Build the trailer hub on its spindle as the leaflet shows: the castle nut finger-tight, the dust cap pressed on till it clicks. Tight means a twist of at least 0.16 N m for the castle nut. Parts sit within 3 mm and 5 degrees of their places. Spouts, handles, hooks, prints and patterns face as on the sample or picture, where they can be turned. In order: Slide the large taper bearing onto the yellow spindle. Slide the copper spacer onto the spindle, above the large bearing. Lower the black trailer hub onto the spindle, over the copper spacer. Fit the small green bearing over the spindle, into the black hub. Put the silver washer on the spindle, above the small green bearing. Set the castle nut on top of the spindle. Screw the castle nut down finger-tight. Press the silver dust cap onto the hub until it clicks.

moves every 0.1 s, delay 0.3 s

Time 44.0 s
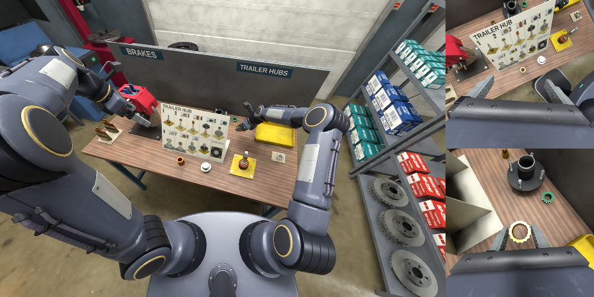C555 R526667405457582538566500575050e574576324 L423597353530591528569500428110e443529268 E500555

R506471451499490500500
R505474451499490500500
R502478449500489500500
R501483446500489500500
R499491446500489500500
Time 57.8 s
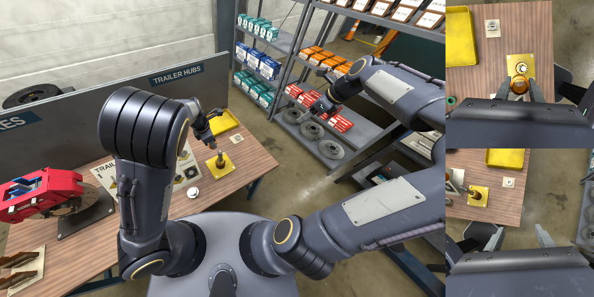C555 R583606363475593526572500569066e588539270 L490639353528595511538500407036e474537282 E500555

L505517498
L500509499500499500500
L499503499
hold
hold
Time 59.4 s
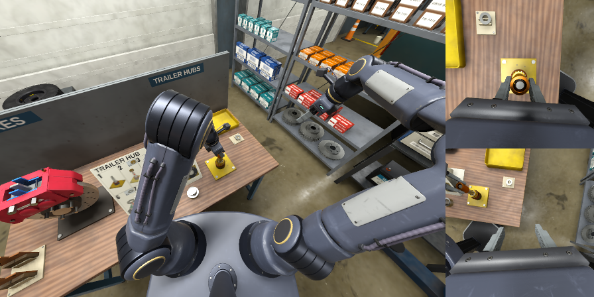C555 R583606363475593526572500569066e588539270 L497661353527595513544500410036e482545292 E500555

L499513499
L499506499
hold
hold
L499499499500500500517
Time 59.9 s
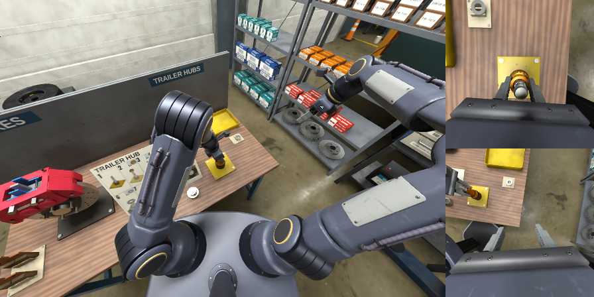C555 R583606363475593526572500569066e588539270 L497672353527595513544500410036e481551300 E500555

hold
hold
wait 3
L498498498
L495488497e500493492
L491475496501499499527e498486483
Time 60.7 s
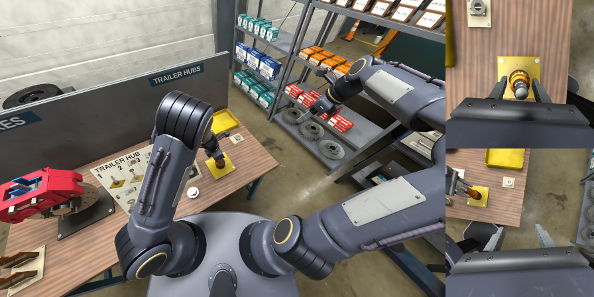C555 R583606363475593526572500569066e588539270 L497672353527595513544500410053e481551301 E500555

L487462496501497499500e495480474
L483455497500494500500e492478470
L477454506500490500500e492481474
L471458516501487500500
L466466525501486500500
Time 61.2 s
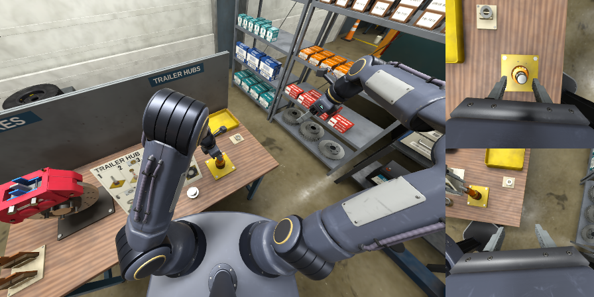C555 R583606363475593526572500569066e588539270 L493660352528595515547500412062e480546294 E500555

L463472531501486500500
L462480535501486499500
L460485537501486499500
L459490537501486500500
L458492535501486500500
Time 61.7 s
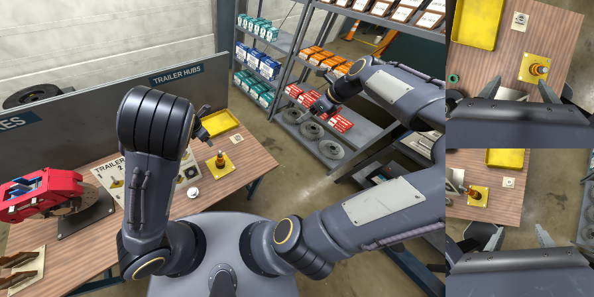C555 R583606363475593526572500569066e588539271 L477641363524595522566501425080e476540287 E500555

L455495531501485499500
L451498529501485499500
L449502523502485500500
L448505518502485500500e486515522
L448509512502485500500
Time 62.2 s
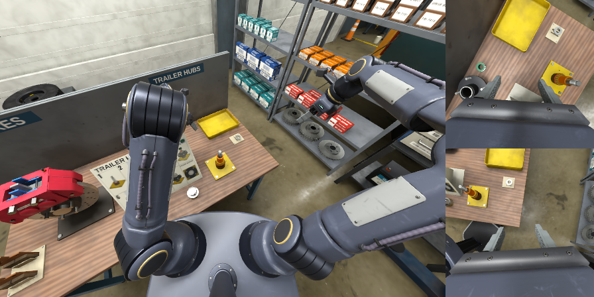C555 R583606363475593526572500569066e588539270 L454637382518594529584500446080e470545299 E500555

L445514507501485500500
L446518503501485499500
L448522500501485499500
L454529499501485500500
L459536499502484500500
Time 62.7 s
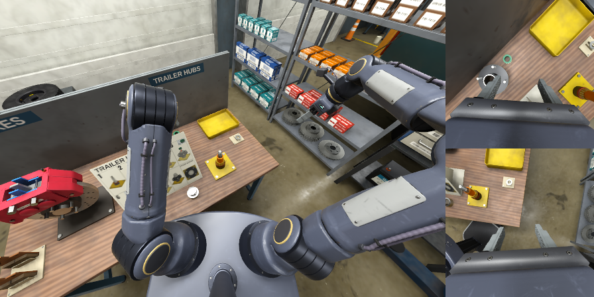C555 R583606363475593526572500569066e588539270 L427642390510594534595501470080e462552310 E500555

L470541499502485500500
L477543499501486500500e493526519
L488535499501489500500e499523516
L494526499501492500500e500517511
L499514499500495500500e500509505
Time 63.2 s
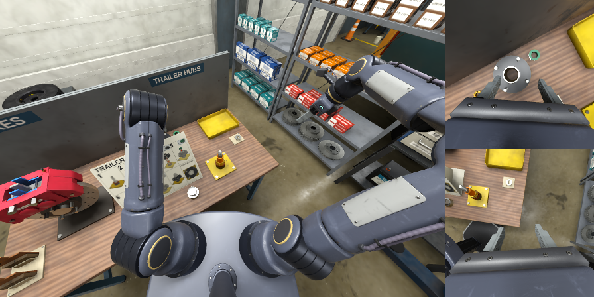C555 R583606363475593526572500569066e589539270 L406660390501593537600500498080e451562319 E500555

L500504499e500504502
Le501501501
hold
L499500500
L495505505
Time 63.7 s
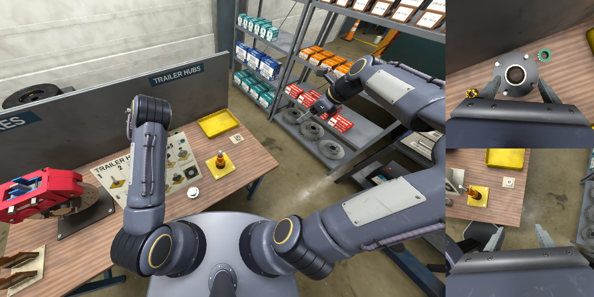C555 R583606363475593526572500569066e588539270 L404670390497593538600500508080e451569324 E500555

L491511510
L492515508
L496516504
L499516500501500500500
L500514499501500500460
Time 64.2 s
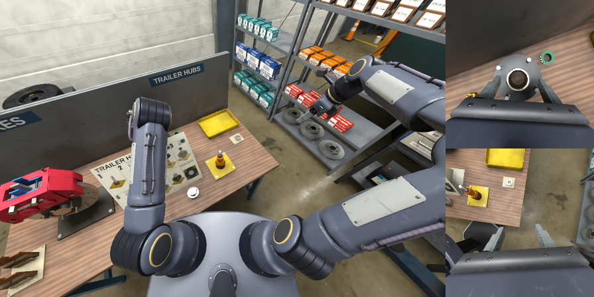C555 R583606363475593526572500569066e588539270 L401673393497593537600500508080e449572326 E500555

L499509500500500500460
L500503501500500500460
L500499501500500500460
L500499499500500500460
L500499499500500500490
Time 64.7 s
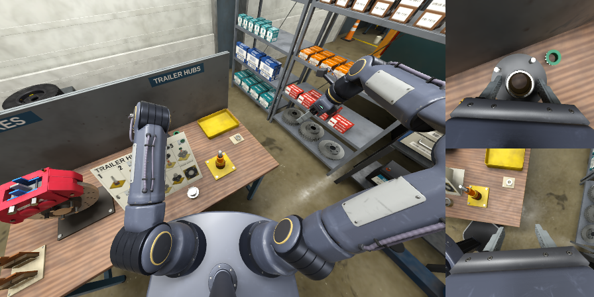C555 R583606363475593526572500569066e589539270 L401680394497593538600500508069e447577328 E500555

L500499499501500500490
L500499499501500500490
hold
hold
hold
L500487499500502500500
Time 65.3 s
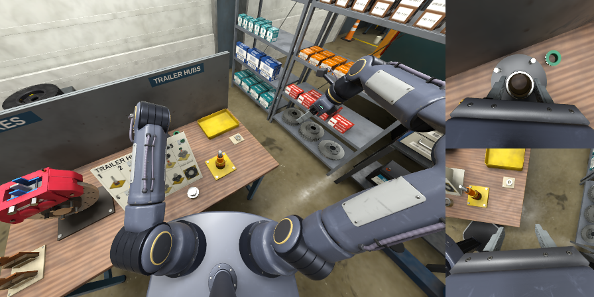C555 R583606363475593526572500569066e589539270 L401680394497592538600500508058e447578328 E500555

L501473499500504500500
L503454501501508500500
L507439499502513500500e504471485
L513437497502516501500e506470483
L520442496502517501500e506470481
L529448496501518500500e506472480
L534452495501518500500e509474480
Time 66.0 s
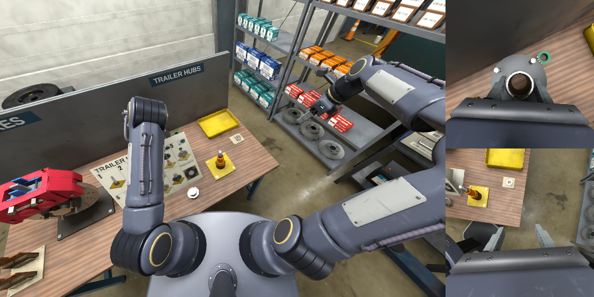C555 R583606362475593526572500569066e589539269 L403666393502593537600499496058e448569324 E500555

L537458494501518500500e510477481
L536464494502516500500
L529473495502513500500
L522480497501510499500
L510487498
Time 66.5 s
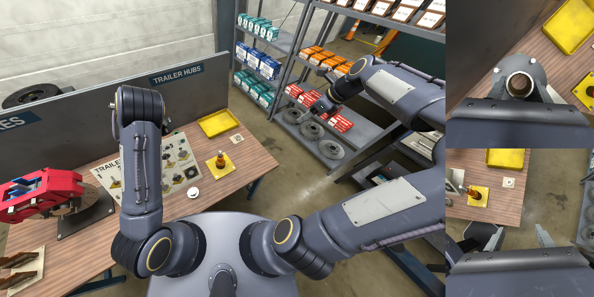C555 R583606363475593526572500569066e589539270 L417643391513593534594500465058e453555313 E500555

hold
L499494499501500500500
hold
B500500499
B499501492
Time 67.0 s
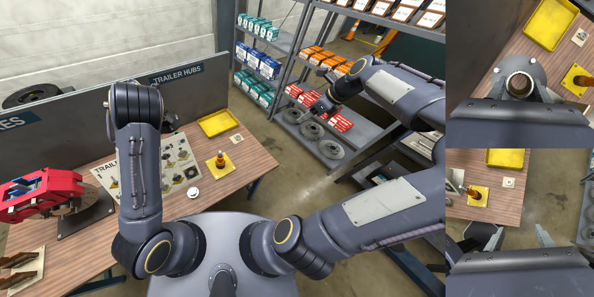C555 R583606363475593526572500569066e589539270 L427636390519593533587500452058e455551309 E500555

B496503479
B493506463
B491508451
B490510439
B489511432
B488511427
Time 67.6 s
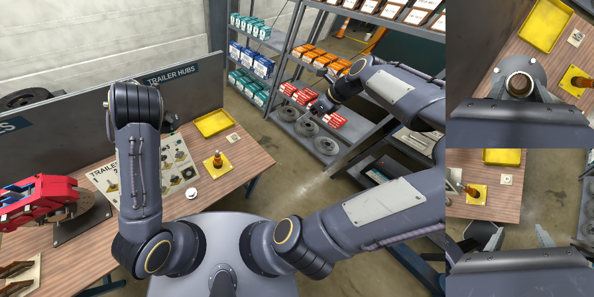C555 R583606362475593526572500569066e589539269 L427636389519593533587500451058e455551309 E500555

B488512425
B488512428
B489511434
B490509443
B492507454
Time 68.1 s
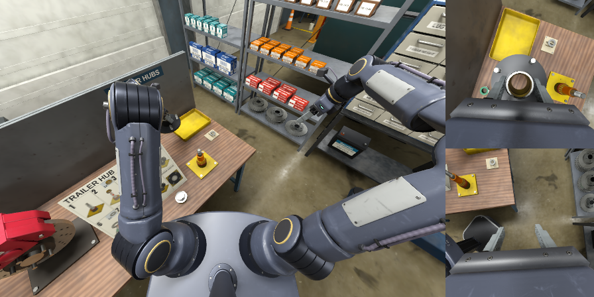C555 R583606363475593526572500569066e588539270 L427636390519593533587500451058e455551309 E500555

B495504470
B498502485
hold
hold
L500494498501500500500
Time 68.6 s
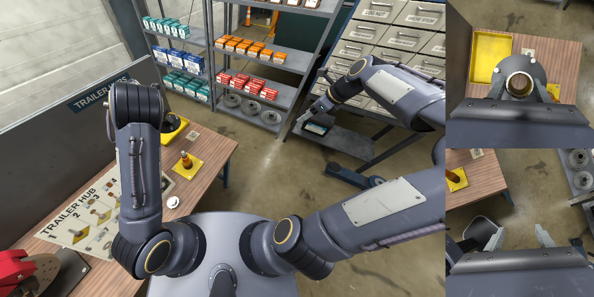C555 R583606363475593527572500569066e589539270 L427636390519593533587500451058e455551310 E500555

hold
hold
hold
L506491487500503500500
L514488474500506500500
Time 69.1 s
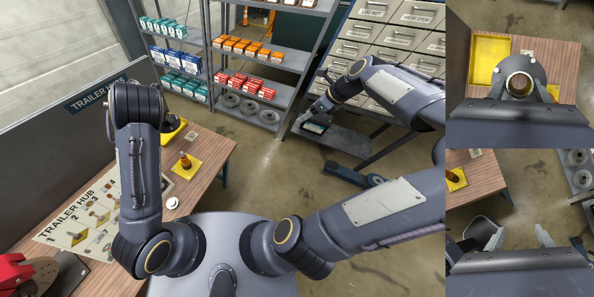C555 R583606363475593526572500569066e589539270 L427636390518592533587500451058e455551309 E500555

L522483461501510499500
L526483454501512500500
L528486450500512500500
L529492448500512499500
L526500450500512499500
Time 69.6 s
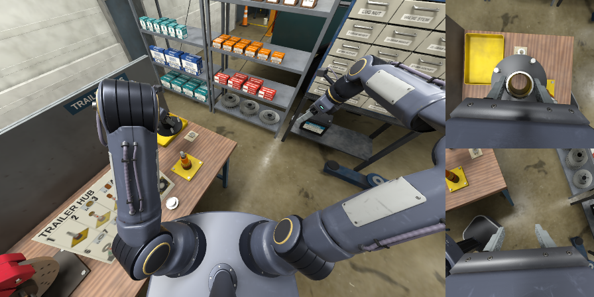C555 R583606362475593526572500569066e589539269 L432634381521592532583500445058e456544301 E500555

L524507453500512499500e496488472
L517512466500509500500e498496487
L510514480500506500500e497501500
L503508491500503500500e497502503
Le498501503
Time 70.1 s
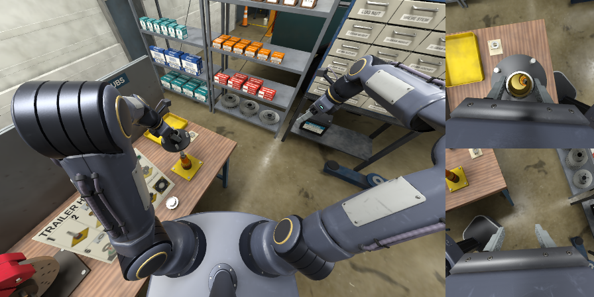C555 R583606363475593526572500569066e589539270 L446633356528592527569500428058e454533282 E500555

hold
hold
hold
hold
L500499500
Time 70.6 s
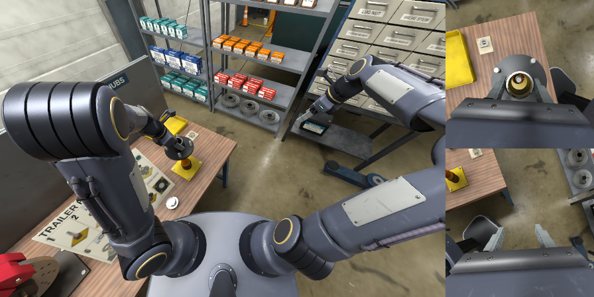C555 R583606363475593526572500569066e589539270 L449639351529592525565500424058e454533281 E500555

L500503500
L500507499
L499510499
L499516498
L499520498
L499523498
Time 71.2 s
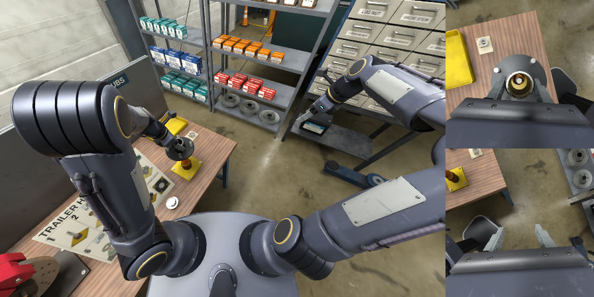C555 R583606363475593526572500569066e589539270 L449641352529592525565500424058e454534283 E500555

L499523498
L499523498
L499523498
L499523498
L498522497
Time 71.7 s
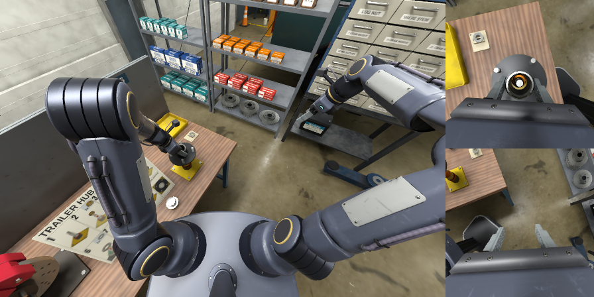C555 R583606363475593526572500569066e589539270 L449655352529592525565500424058e452538293 E500555

L499516498
L499509498
L499502498
hold
hold
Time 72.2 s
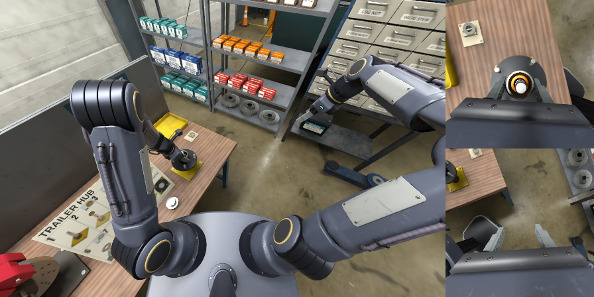C555 R583606363475593526572500569066e589539270 L449668352529592525565500424057e448545303 E500555

L500501498499501500517
hold
hold
hold
hold
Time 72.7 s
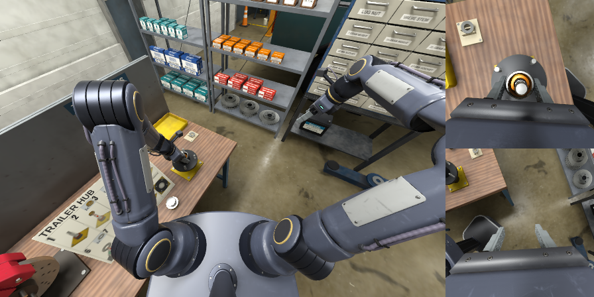C555 R583606363475593526572500569066e588539270 L449669352529592525565500424057e447546304 E500555

hold
L499497499
L497487496
L492475494500499500492
L484463493501496500500
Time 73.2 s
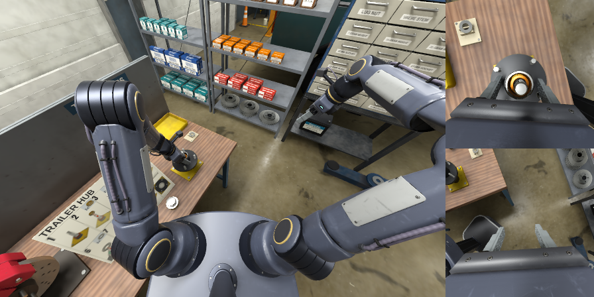C555 R583606363475593526572500569066e588539270 L449670352529592524565500424074e447546305 E500555

L477457496501492500500
L467458502501488500500
L459462508501485500500
L454468510501483499500e499495491
L451471511501483500500e498499497
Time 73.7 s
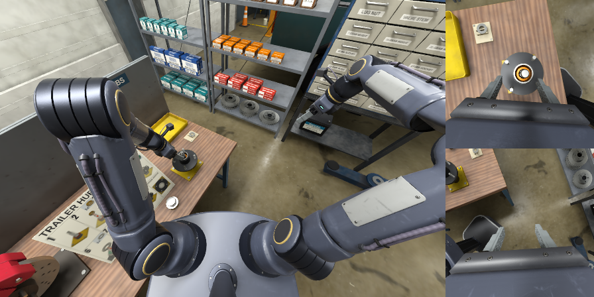C555 R583606363475593526572500569066e588539271 L441654350527592528570501429069e447538293 E500555

L447477512501484500500e494502504
L446484511501484500500
L444491511501484500500
L444495511502485500500
L442499510502484500500
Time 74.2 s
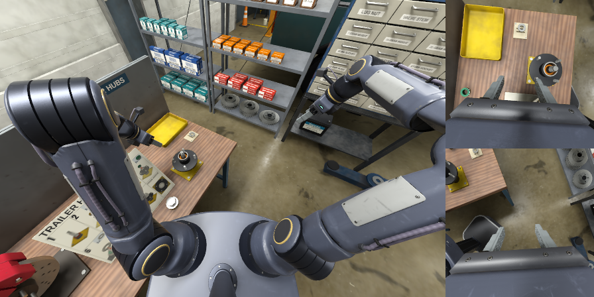C555 R583606363475593526572500569066e588539271 L416639356518591536588501453066e445536288 E500555

L443503509502484500500
L443507509502485500500
L445512509501485500500e479525528
L448521508501485500500e479529528
L453529507502485500500e478532526
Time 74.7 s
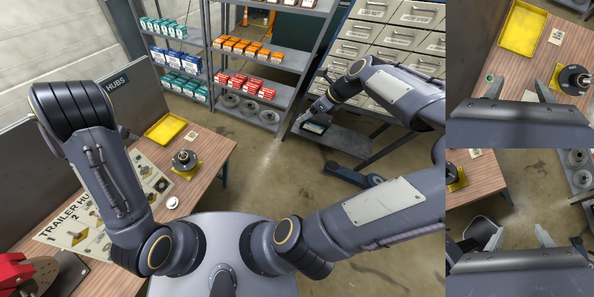C555 R583606363475593526572500569066e589539270 L386638362507590542598501480066e437542298 E500555

L460537506502485500500
L468543505502485500500
L476549503501486501500
L481553502501486501500
L488553501502486500500
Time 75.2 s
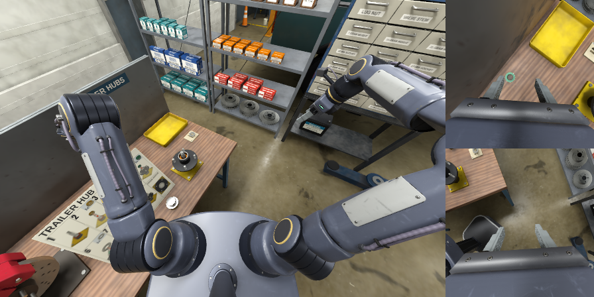C555 R583606363475593526572500569066e589539270 L361653366497590544600500507066e425558311 E500555

L492549500502487500500
L497539499501490500500e496525512
L499529499500492501500
L500515499
hold
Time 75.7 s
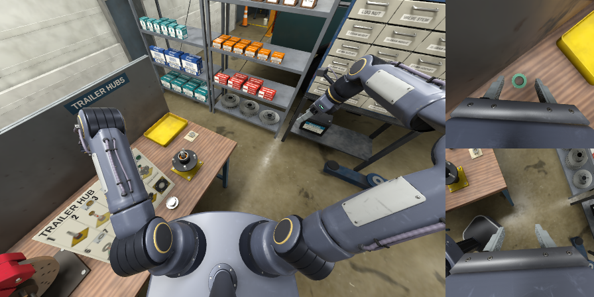C555 R583606363475593526572500569066e589539270 L353679367486589544595500531066e417574319 E500555

hold
hold
hold
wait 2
L501499500
hold
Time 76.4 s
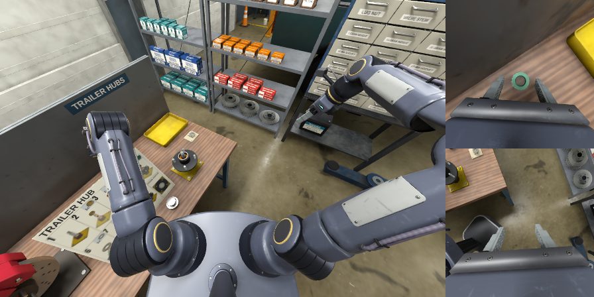C555 R583606363475593526572500569066e589539270 L353685367483589543593501536066e416579322 E500555

hold
hold
L500505500501500499500
L500510502
L500510501
L501507501500500500495
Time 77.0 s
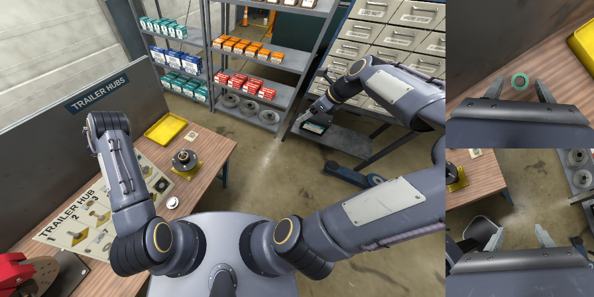C555 R583606363475593526572500569066e589539270 L353685367483589543593500536066e417579322 E500555

hold
L500501500
L499499500
hold
L500499499500500500495
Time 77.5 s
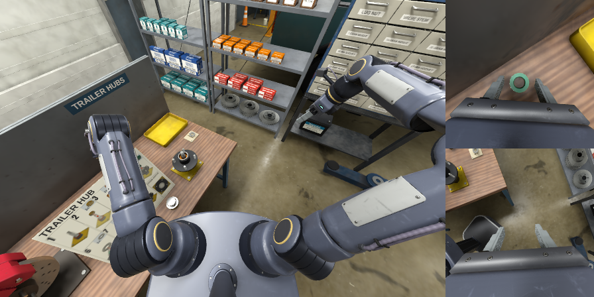C555 R583606363475593526572500569066e589539270 L353690368484589544593499536066e415583323 E500555

hold
L500499499500500500495
hold
L500499499500500500495
hold
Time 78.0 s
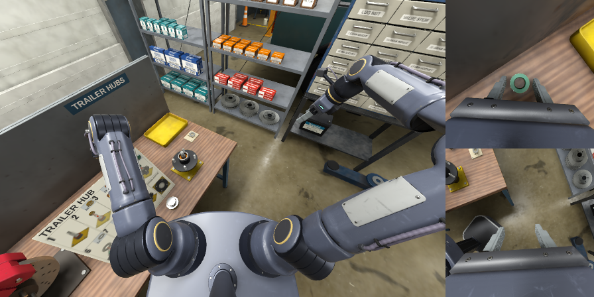C555 R583606363475593526572500569066e589539270 L353690368484589543593499536051e415583323 E500555

L501499500500500500495
hold
L501499500501500500495
L500499499
L500499498500500500495
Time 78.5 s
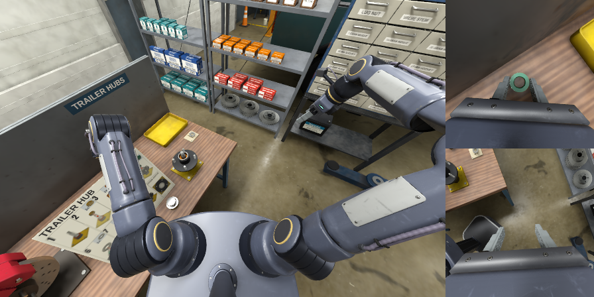C555 R583606363475593526572500569066e589539270 L353690368484589543593500536043e415583323 E500555

hold
L500499499
L500497500
L500487499500501500500
L502475500500503500500
